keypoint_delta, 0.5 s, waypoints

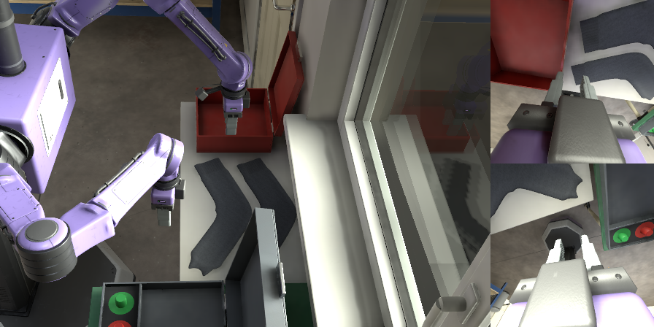R -106 1200 911, 0 100 0, -5 0 -100, 36. L 45 1243 1266, 0 100 0, 7 0 -100, 36. Base. Camera 1384, 5 74 67, 100 -7 0

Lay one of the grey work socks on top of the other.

R645581503502500501501500501 L459551462531500512469499488 B500500500
